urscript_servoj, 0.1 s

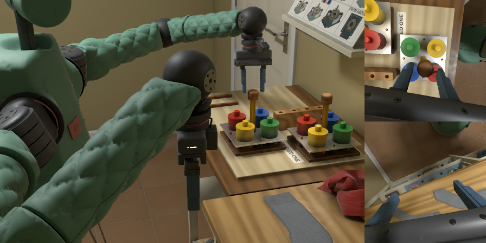R joints 114 86 -84 136 -67 109 -127, 448 -424 1124, 0 0 -100, 0 100 0, 110. L joints 85 61 -70 119 102 -93 151, 659 260 1040, 0 -23 -97, -100 -3 0, 46. Torso joints 581. Base. Camera 436 -1180 1603, 0 91 -42, 100 -1 -4
servoj([1.9820, 1.5082, -1.4732, 2.3756, -1.1767, 1.8939, -2.2081]) # right
rq_move(0) # right
servoj([1.4798, 1.0614, -1.2236, 2.0711, 1.7749, -1.6241, 2.6286]) # left
rq_move(148) # left
set_torso([0.581])
set_base([0.000, 0.000, 0.0000])

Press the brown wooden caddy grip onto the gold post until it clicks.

servoj([1.5147, 1.0596, -1.1959, 2.0793, 1.8173, -1.6626, 2.6534]) # left
set_base([0.000, 0.000, 0.0002])
